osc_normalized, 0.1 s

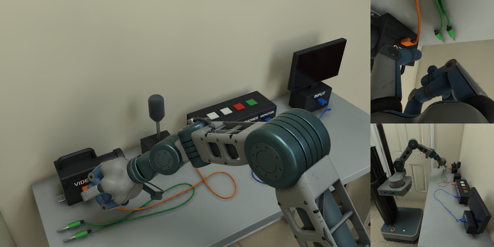R 556 478 112, 45 65 -61, -48 75 45, 22, tips 0 -41 157, -15 0 129, 0 0 150, 22 0 96. Base. Camera -98 526 785, 72 -34 -60, -44 -90 -2

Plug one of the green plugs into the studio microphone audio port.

[-0.020, 0.020, -0.017, -0.068, -0.066, 0.062, 0.72, 0.000, 0.000, 0.000, 0.000, 0.000, 0.000, 0.000, 0.000, 0.000, 0.000, 0.000, 0.000, 0.000, 0.000, 0.000]
